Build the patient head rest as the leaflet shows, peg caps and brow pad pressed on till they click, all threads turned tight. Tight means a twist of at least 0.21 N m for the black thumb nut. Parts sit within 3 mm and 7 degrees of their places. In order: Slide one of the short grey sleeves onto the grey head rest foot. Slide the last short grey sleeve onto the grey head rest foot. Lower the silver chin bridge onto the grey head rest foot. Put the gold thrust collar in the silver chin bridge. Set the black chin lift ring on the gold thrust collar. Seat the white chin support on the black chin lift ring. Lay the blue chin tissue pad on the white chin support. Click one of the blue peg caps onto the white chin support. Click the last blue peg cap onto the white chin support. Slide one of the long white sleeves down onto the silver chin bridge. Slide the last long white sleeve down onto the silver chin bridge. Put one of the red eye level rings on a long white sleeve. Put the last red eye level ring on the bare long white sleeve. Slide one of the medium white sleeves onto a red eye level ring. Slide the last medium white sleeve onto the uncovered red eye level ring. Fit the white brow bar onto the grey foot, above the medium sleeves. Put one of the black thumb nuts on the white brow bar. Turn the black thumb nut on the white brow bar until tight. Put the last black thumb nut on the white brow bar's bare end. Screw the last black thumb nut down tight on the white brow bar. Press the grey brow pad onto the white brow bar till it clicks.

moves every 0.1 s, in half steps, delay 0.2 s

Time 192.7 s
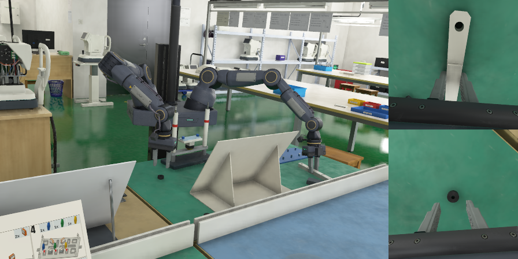C515 R473640626500600500404500527046e413538652 L656653673509598481591500542023e603549727

L479440504500506500500
L458424504500512500500
L434424505500516500500
L417436507500520500500
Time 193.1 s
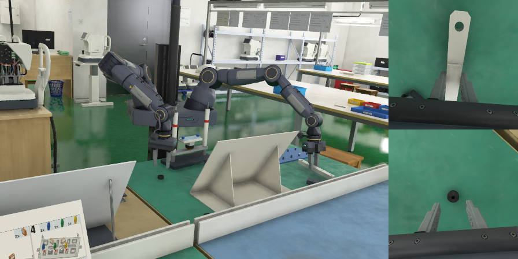C515 R473640626500600500404500527046e413538652 L655646674508598481591500541023e603543729

L406444508500524500500
L398448508500528500500
L398452508500526503500
L398452508500526503500
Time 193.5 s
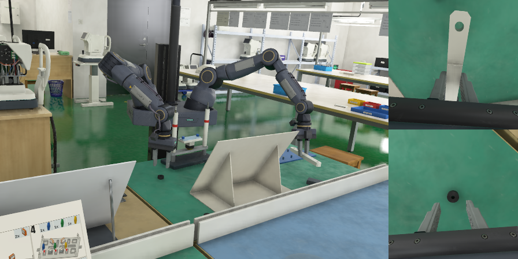C515 R473640626500600500404500527046e413538652 L638632675506598480596499527023e598522734

L398452508500526500500
L397452509500528500500
L397452509500528500500
L400454509502526501500
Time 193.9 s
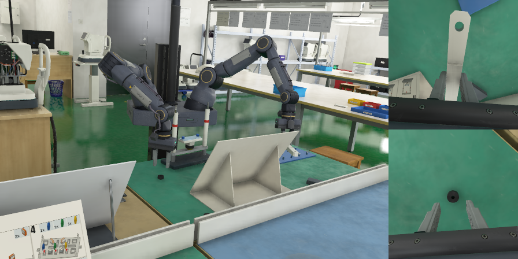C515 R473640626500600500404500527046e413538652 L616622677502598479600500508023e591508738

L400452509502526501500
L397450509499526502500
L400452509499526502500
L400454509502526501500
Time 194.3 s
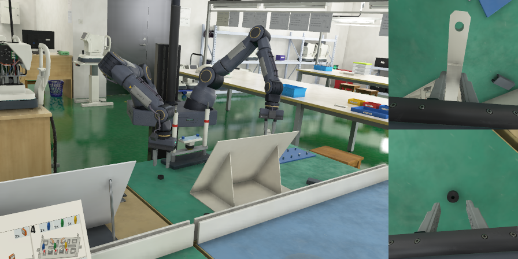C515 R473640626500600500404500527046e413538652 L594611678498598480599500487023e581497743

L397452509502526501500
L400452509500526500500
L402454510500526500500
L400452509499526502500
